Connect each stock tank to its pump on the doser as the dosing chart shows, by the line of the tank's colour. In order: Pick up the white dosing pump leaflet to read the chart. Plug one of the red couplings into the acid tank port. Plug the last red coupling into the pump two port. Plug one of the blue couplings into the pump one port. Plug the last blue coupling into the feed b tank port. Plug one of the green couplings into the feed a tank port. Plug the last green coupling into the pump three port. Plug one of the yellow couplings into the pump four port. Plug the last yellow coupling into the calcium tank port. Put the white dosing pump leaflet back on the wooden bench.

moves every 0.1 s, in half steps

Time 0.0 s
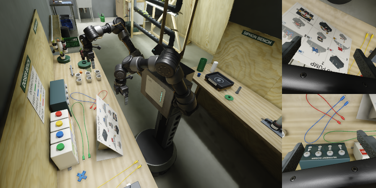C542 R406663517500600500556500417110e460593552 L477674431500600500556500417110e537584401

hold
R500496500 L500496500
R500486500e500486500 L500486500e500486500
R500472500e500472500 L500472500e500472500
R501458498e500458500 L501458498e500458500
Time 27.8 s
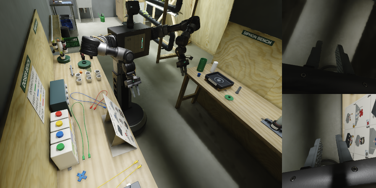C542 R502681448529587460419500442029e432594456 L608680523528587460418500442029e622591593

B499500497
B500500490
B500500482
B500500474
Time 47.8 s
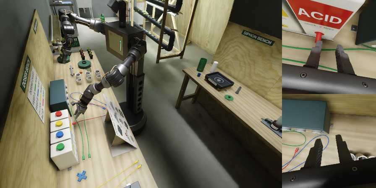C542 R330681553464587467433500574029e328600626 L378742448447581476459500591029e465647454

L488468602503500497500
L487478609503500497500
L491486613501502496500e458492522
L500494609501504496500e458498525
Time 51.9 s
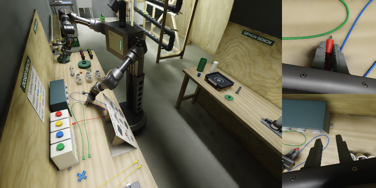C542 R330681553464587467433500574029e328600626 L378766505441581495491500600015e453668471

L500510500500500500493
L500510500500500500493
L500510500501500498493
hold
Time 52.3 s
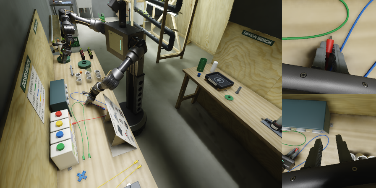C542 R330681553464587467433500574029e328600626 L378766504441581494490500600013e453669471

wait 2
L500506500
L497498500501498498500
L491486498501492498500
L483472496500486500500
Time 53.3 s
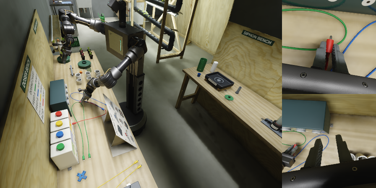C542 R330681553464587467433500574029e328600626 L370757502443581483471500596013e449667473

L443482478498476499500
L444490479498482499500
L451496480500488500500
L460498482500492500500
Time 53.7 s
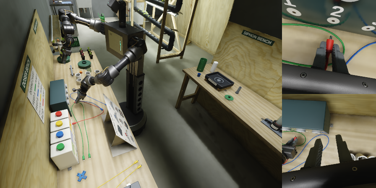C542 R330681553464587467433500574029e328600626 L359756498446581477461500592013e443667479

L473500488500494500500
L482500493
L493500496
hold
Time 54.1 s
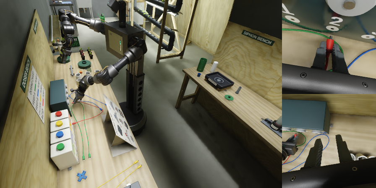C542 R330681553464587467433500574029e328600626 L356756497447581476459500591013e440667482

hold
L497498497
L493500496
L487500494499500502500
L484500494
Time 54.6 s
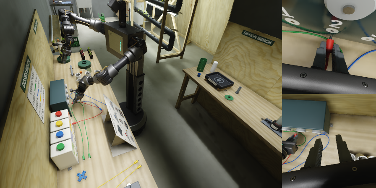C542 R330681553464587467433500574029e328600626 L355756496447581476459500591013e440667483

L482498493
L482498490
L485498490
L487498494
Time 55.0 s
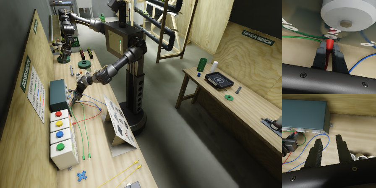C542 R330681553464587467433500574029e328600626 L352756495447581476459500591013e438667485

hold
L488498495500498503500
hold
hold
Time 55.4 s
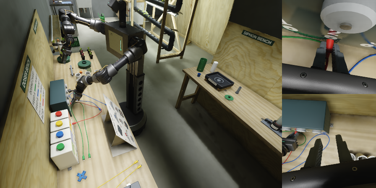C542 R330681553464587467433500574029e328600626 L352756495447581476458500591013e438667485

R497502500 L488498495
L484498494499500504500
R498502499 L479496490498500506500
L476494488
L470492486496500507500
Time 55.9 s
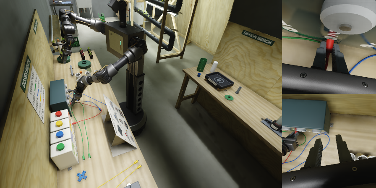C542 R331681553464587467433500574029e328600626 L352756495447581476459500591013e437667486

R494502500 L466490485
L469490487
R496502499 L470488486498498509500
R494504498 L472490487
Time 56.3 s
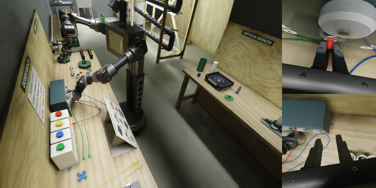C542 R331680553464587467433500574029e328600626 L351756494447581476459501591013e437667487

L475490489
L481492492499500507500
L488494495
L491496498499498504500
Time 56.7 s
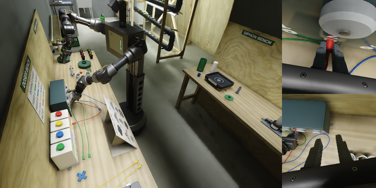C542 R330681553464587467433500574029e328600626 L351756494447581476459500591013e437667486

R498502499 L494498498
L496498499
hold
hold
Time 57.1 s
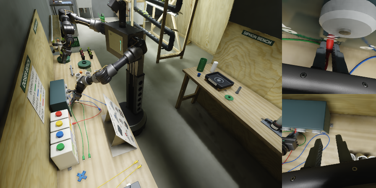C542 R330681553464587467433500574029e328600626 L351756494446581475458500591013e437667486

L497498500
L502498501
hold
hold
hold
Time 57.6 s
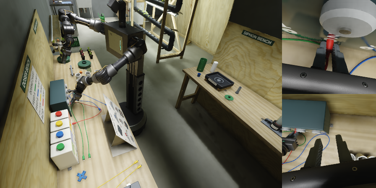C542 R330681553464587467433500574029e328600626 L351756494446580475458500591013e438667485

L502498501500500500516
hold
hold
hold
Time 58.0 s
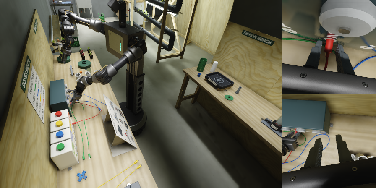C542 R330681553464587467433500574029e328600626 L351755494446580475458500591029e438667485

L503498500
L504492501
L506484502
L510472506
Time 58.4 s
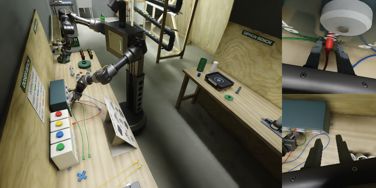C542 R330681553464587467433500574029e328600626 L352753495446580475458500591029e438666484

L518458507
L524436509
L524416512501500498500e507452464
L522400511e503442466
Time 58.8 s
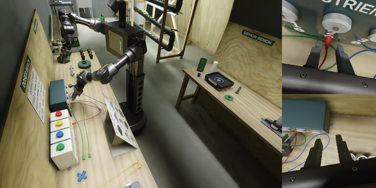C542 R330681553464587467433500574029e328600626 L356740497446581476458500591029e440661478

L521388510
L519378505
L519374503
L529382490500496497500
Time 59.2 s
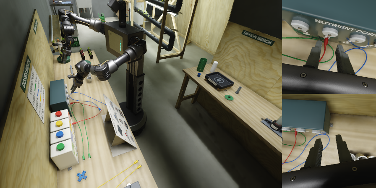C542 R330681553464587467433500574029e328600626 L360717497446581476458500591029e440648472

L542394478501494496500e509424471
Re503492500 L561412462501492496500e521406463
L576426447501488496500e533388455
L592442434502486494500e554380454
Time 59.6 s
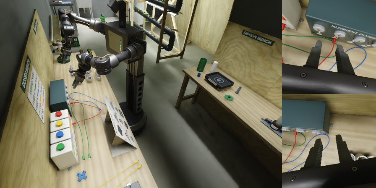C542 R330681553464587467433500574029e329599626 L372701490449582473453500588029e444631465

L600450427504484493500e563384456
L607456423505482491500e578410453
L607456423505482491500e590420455
L607456423505484494500e596430460
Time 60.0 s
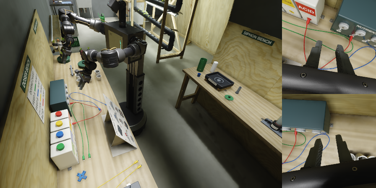C542 R330681553464587467433500574029e329599626 L391692475456584470444500583029e459613456

L607456423505484494500e603438464
L602458429505484494500
L595460434504484493500
L578468445502488494500e585468483
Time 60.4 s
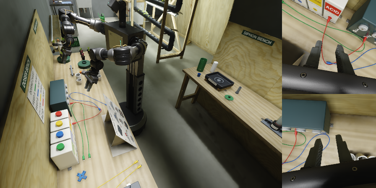C542 R330681553464587467433500574029e329599626 L410684462462587468436500577029e479603449

L559476458503490497500e565464494
L536484473e543472499
L520490485501496498500
L508496494
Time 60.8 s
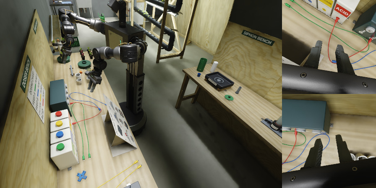C542 R330681553464587467433500574029e328599625 L417681457464587468433500574029e489598448

hold
hold
hold
hold
R508504494500494500500 L503506500500494500500
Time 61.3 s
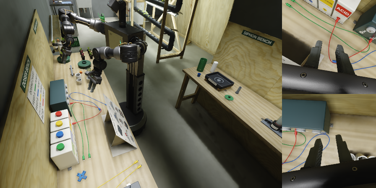C542 R330681553464587467433500574029e328599625 L417681457464587468433500574029e489598448

R519512487500488500500 L506512500500486500500
R535524474499480502500 L508524499501472498500e460496511
R551534462499472502500 L510534501501460498500e438482521
R569546449497460503500 L514546502501446498500e419488528
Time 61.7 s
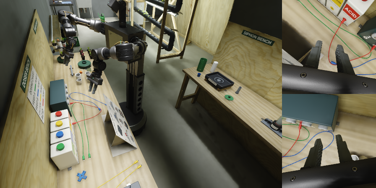C542 R338686547469587462423500564029e328602622 L419686457472588462419500559029e482597450

R584556437496452502500 L519554503501434498500e405492535
R596564432496446502500 L524562502504426498500e401502540
R600566427496444502500 L524562502504422498500
R603566427496442502500 L526564503504420498500e416526534
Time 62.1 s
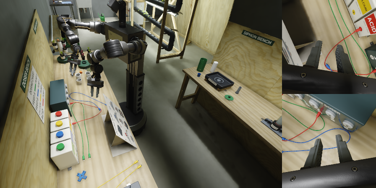C542 R356698534483586451405499532029e328613610 L423698457494589455401500514029e465598457

R604566428494442500500 L526564506503422500500e426530532
R603564430494442500500 L523560506503428500500e443536525
R602566431493444499500 L521554510503434500500e460546513
R605564431494444498500 L516544509502446501500e479538503
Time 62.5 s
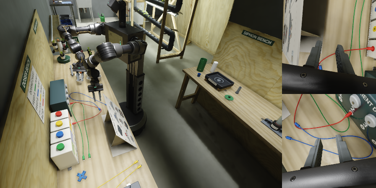C542 R375711520502584446400500495029e330628599 L427709458515590459406500467029e453605461

R605566431494442498500 L513532506502460501500
R605564431496442499500 L509520502502476501500
R603566433494444498500e547562432 L506510502500486500500
R597568438494448498500e552556432 L503504500
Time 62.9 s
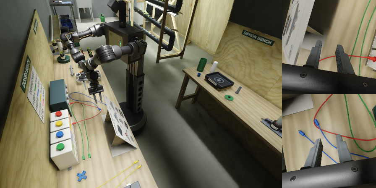C542 R395724507524582448409500459029e338641587 L429713459520590462412500453029e451609462

R585572446496452499500
R566578459496462499500
R550582469497472497500
R530580483498482499500
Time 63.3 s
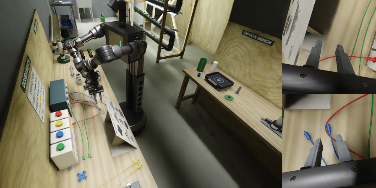C542 R408739499536581454421500438029e348652576 L429713459520590462412500453029e451609462

R515572492
R504556498
R500542500500500500500
R500522500
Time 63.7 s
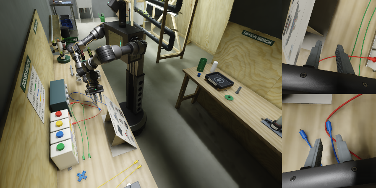C542 R409749499537581455423500436029e352660575 L429713459520590462412500453029e451609462

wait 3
R499500502
hold
R499500502
R499500502
hold
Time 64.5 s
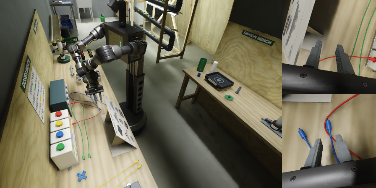C542 R408750499537581455423500437029e353661575 L429713459520590462412500453029e451609462

hold
hold
R504504495
R509512489
R518524481
